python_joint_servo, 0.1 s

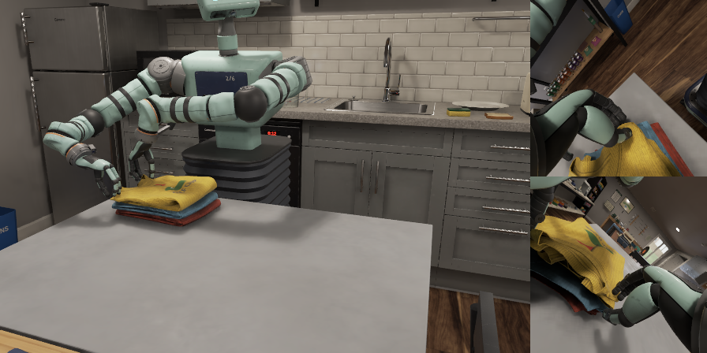R joints 52 44 -36 79 125 -74 -37, 549 -122 863, 0 32 -95, 17 94 31, 26, tips 13 20 104, 18 59 105, 4 58 105. L joints 89 17 -78 91 99 -79 29, 396 -114 863, 0 32 -95, -8 95 32, 14, tips 13 -28 104, 18 -54 105, 3 -55 105. Torso joints 218. Base. Camera 1472 659 1242, -90 -34 -28, -35 94 0
right.servo_j([0.908, 0.766, -0.627, 1.386, 2.186, -1.292, -0.641])
right.gripper.move(0.026)
right.move_thumb(0.013, 0.020, 0.104)
right.move_index(0.018, 0.059, 0.105)
right.move_middle(0.004, 0.058, 0.105)
left.servo_j([1.552, 0.305, -1.355, 1.591, 1.722, -1.383, 0.504])
left.gripper.move(0.014)
left.move_thumb(0.013, -0.028, 0.104)
left.move_index(0.018, -0.054, 0.105)
left.move_middle(0.003, -0.055, 0.105)
torso.move(0.218)
base.move(0.000, 0.000, 0.000)

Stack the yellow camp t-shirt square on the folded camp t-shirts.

right.servo_j([0.899, 0.779, -0.618, 1.381, 2.202, -1.307, -0.653])
right.gripper.move(0.025)
right.move_thumb(0.013, 0.021, 0.104)
left.servo_j([1.557, 0.280, -1.355, 1.565, 1.720, -1.381, 0.504])
left.move_thumb(0.013, -0.027, 0.104)
left.move_middle(0.003, -0.054, 0.105)
